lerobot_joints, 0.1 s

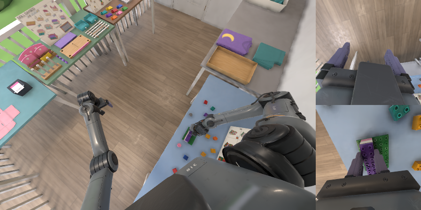R joints 5 66 -79 111 -20 -44 -14, 118 -315 824, 0 0 -100, -91 -41 0, 31. L joints 32 -3 -4 61 -3 -93 8, 607 188 980, 0 0 -100, 0 -100 0, 94. Torso joints 706. Base. Camera 205 -28 1731, 27 -17 -95, -53 -85 0
{"right_j1.pos": 4.6, "right_j2.pos": 65.8, "right_j3.pos": -79.3, "right_j4.pos": 110.6, "right_j5.pos": -20.4, "right_j6.pos": -43.9, "right_j7.pos": -14.5, "right_grip.pos": 33, "left_j1.pos": 32.2, "left_j2.pos": -3.0, "left_j3.pos": -4.4, "left_j4.pos": 60.9, "left_j5.pos": -3.1, "left_j6.pos": -93.2, "left_j7.pos": 8.4, "left_grip.pos": 100, "t1.pos": 706.2, "forward.pos": 0.0, "left.pos": 0.0, "turn_left.pos": 0.0}

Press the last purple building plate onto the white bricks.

{"right_j1.pos": 4.5, "right_j2.pos": 65.6, "right_j3.pos": -79.3, "right_j4.pos": 110.4, "right_j5.pos": -20.1, "right_j6.pos": -44.0, "right_j7.pos": -14.7, "right_grip.pos": 0, "left_j1.pos": 32.2, "left_j2.pos": -3.0, "left_j3.pos": -4.4, "left_j4.pos": 60.9, "left_j5.pos": -3.1, "left_j6.pos": -93.2, "left_j7.pos": 8.4, "left_grip.pos": 100, "t1.pos": 706.2, "forward.pos": -0.1, "left.pos": 0.0, "turn_left.pos": 0.0}
